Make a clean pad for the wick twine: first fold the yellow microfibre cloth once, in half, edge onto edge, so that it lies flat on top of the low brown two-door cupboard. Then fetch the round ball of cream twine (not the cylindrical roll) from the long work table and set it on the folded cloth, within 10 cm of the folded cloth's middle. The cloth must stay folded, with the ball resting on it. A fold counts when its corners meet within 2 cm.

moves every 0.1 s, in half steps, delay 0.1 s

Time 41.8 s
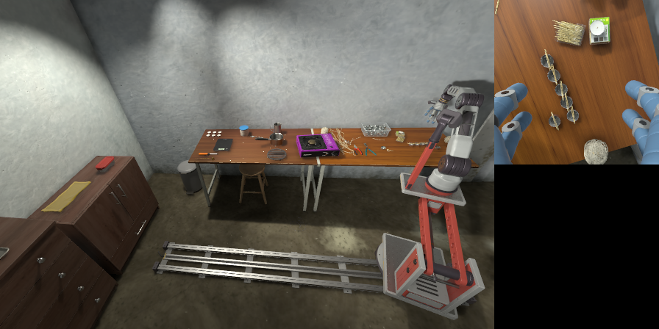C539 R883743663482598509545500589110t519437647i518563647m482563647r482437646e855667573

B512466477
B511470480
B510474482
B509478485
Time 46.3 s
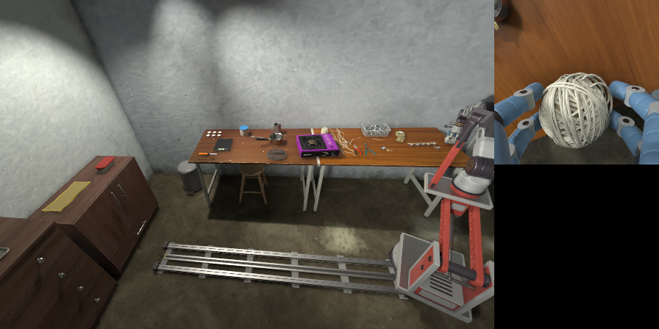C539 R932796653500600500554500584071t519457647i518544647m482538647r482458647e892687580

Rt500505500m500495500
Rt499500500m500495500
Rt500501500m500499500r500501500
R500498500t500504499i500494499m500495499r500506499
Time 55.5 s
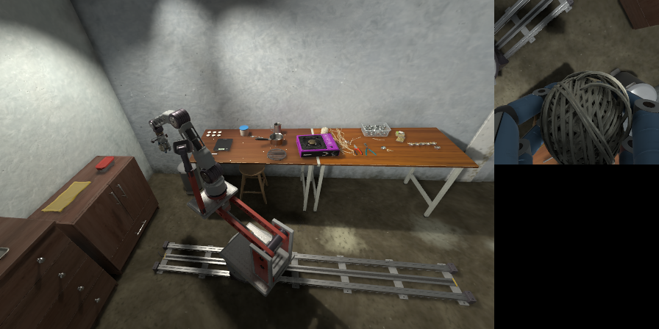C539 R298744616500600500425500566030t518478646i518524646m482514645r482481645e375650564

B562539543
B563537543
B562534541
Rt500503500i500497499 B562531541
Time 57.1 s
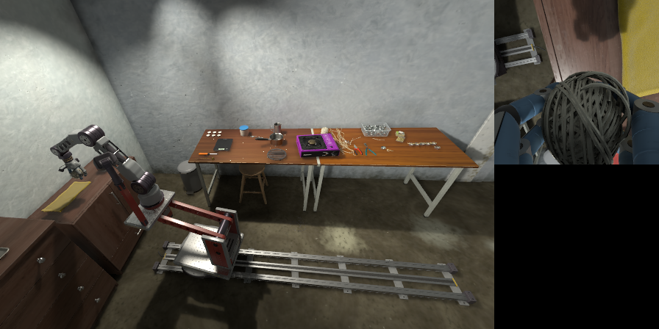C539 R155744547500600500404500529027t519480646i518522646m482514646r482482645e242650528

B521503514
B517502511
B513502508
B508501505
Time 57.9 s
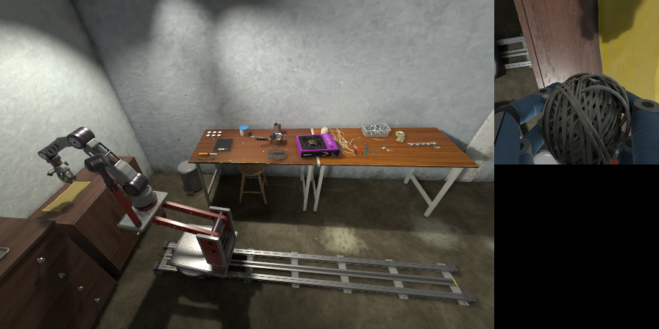C539 R145744540500600500403500525027t519480646i518522646m482513646r482482645e232650524

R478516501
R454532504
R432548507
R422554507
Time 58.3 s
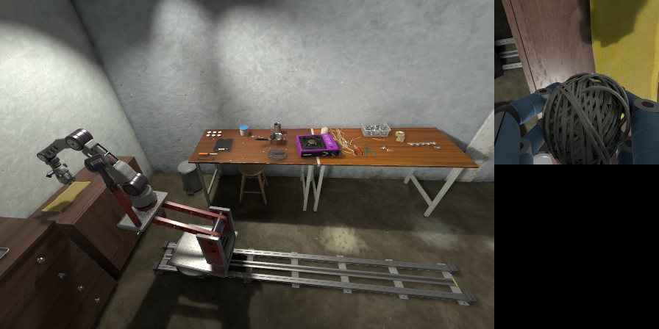C539 R138749540500600500403500525027t519480646i518522646m482513646r482482645e227653525

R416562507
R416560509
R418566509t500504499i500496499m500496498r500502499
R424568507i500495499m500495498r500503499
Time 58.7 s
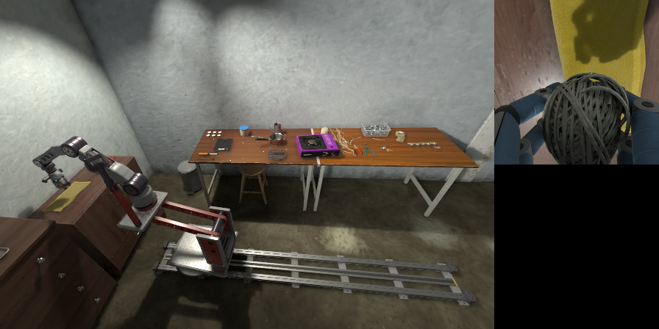C539 R119762542501600500403501525026t519480646i518522646m482513646r482482645e209667528

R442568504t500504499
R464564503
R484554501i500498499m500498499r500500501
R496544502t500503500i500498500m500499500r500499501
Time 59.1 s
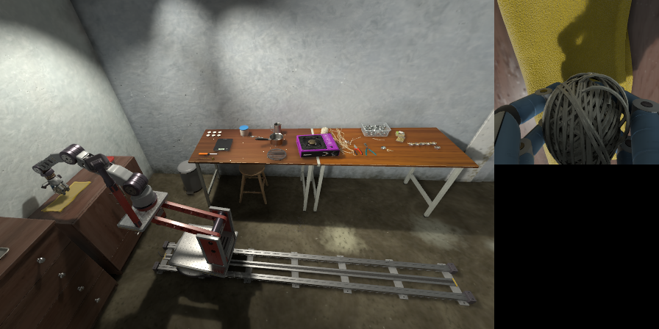C539 R108777543501600500403501525025t519481646i518521646m482511645r482484645e197681529

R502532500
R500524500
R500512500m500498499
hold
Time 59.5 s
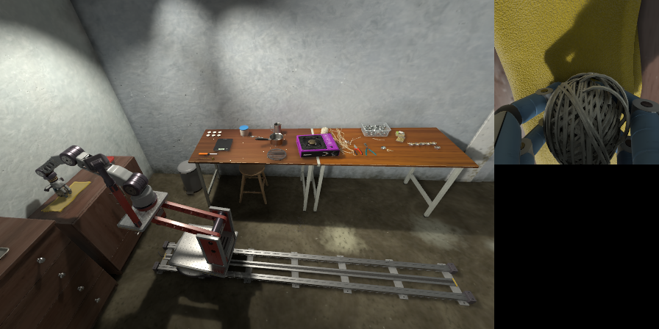C539 R108783543500600500403500525025t519481646i518522646m482512646r482484645e194684530

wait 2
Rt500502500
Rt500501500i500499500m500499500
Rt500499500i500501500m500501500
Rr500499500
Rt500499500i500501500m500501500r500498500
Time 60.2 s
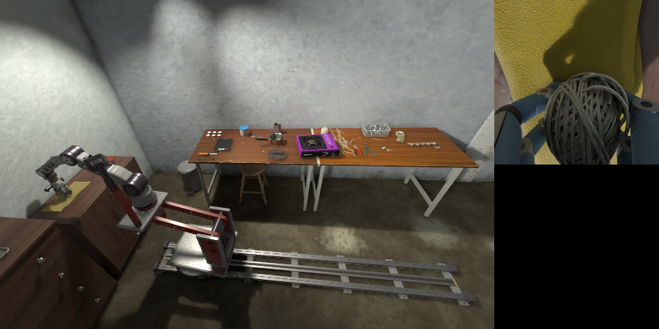C539 R108783543500600500403500525026t519480647i518522646m482512645r482484645e194684530

Rt500499500i500502500m500501500
Rt500497500i500504500m500504500r500496500
Rt500493500i500507500m500511501r500493501
Rt500491500i500509500m500517501r500489501
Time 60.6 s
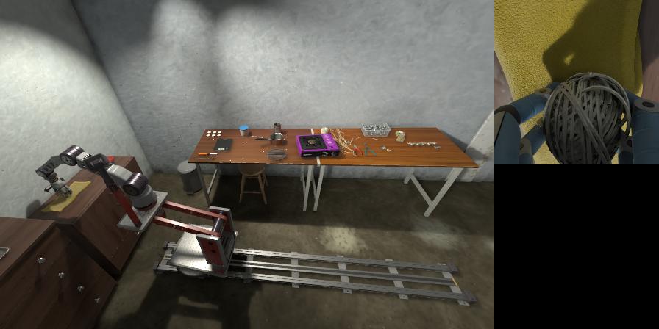C539 R108783543500600500403500525030t519479647i518524646m482514645r482481645e194684530

Rt500489500i500511500m500517501r500487501
Rt500489500i500512500m500515500r500486500
Rt500489500i500512500m500513500r500487500
Rt500489500i500512500m500512500r500487500
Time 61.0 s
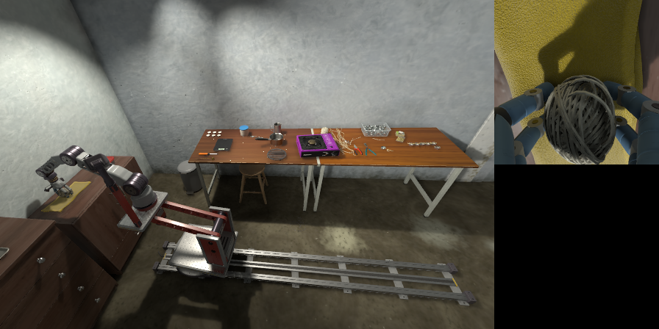C539 R108783543500600500403500525054t519466647i518536647m482532647r482468647e194684530

Rt500489500i500512500m500512500r500488500
Rt500489500i500511500m500511500r500488500
Rt500493500i500507500m500508500r500492500
Ri500502500
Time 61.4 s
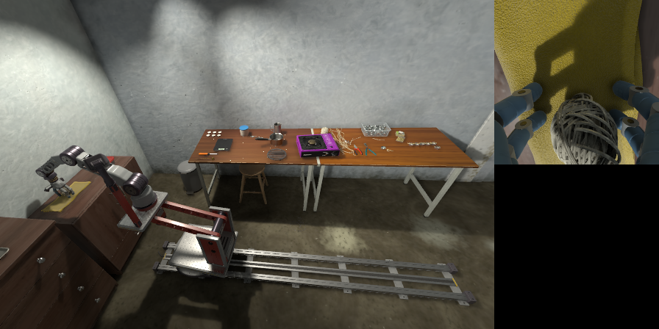C539 R108783543500600500403500525082t519452647i518550647m482546647r482453647e194684530

Ri500499500
R500498500i500498500
R500482500
R500460500
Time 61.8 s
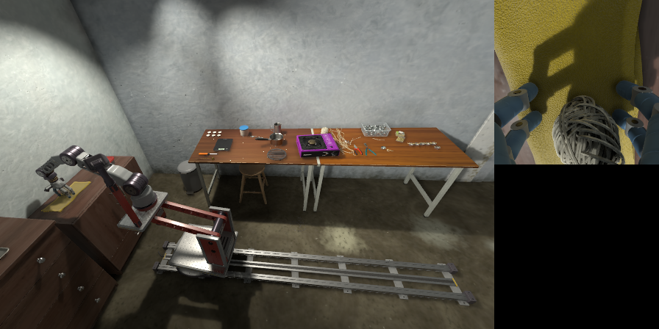C539 R108783543500600500403500525087t519449647i518552647m482551647r482449647e194684530

R500440500
R502430498
R506424492498500500500
R515426487494500502500
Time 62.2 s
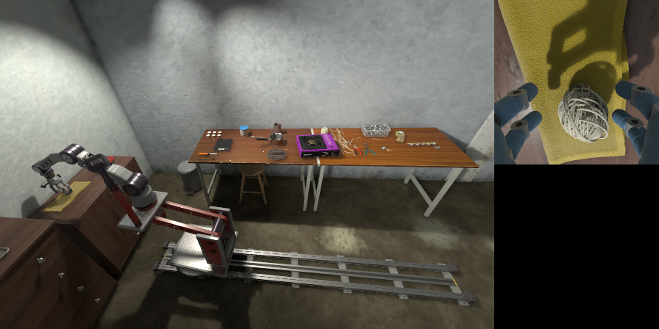C539 R108771543500600500403500525086t519449647i518551647m482551647r482449647e198680529

R523430479486500503500
R531436471480500505500
R537444463478500505500
R542448460476500505500
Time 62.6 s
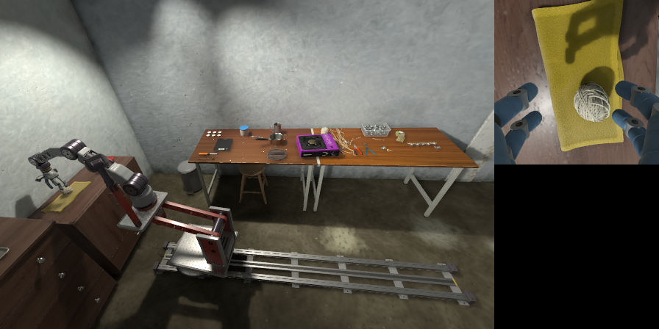C539 R113756538497599490403500525086t519449647i518551647m482551647r482449647e205671529

R540454462476500505500
R535460467478500505500
R523476479486500503500
hold
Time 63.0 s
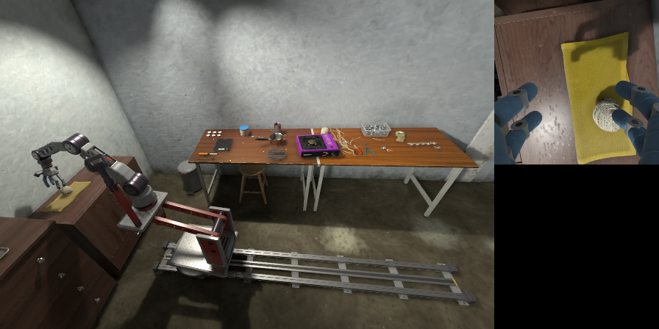C539 R122746529493596474403500525086t519449647i518551647m482551647r482449647e216661528

hold
hold
hold
hold
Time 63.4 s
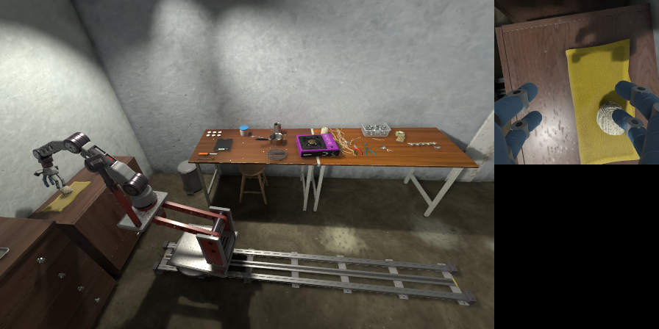C539 R123745528493596471403500525086t519449647i518551647m482551647r482449647e217660529

hold
hold
hold
hold
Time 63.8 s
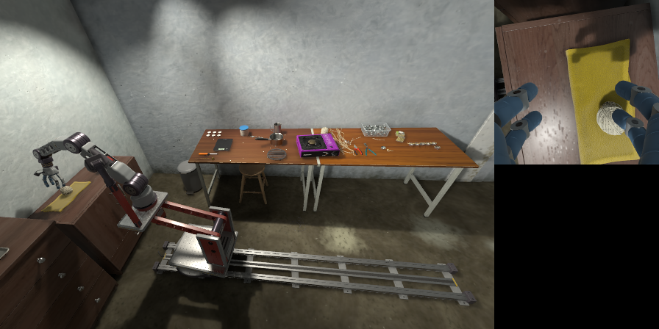C539 R123745528493596471403500525086t519449647i518551647m482551647r482449647e217660529

hold
hold
hold
hold
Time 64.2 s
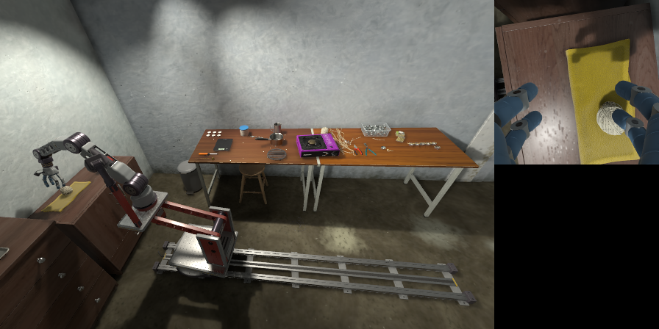C539 R123745528493596471403500525086t519449647i518551647m482551647r482449647e217660529

done
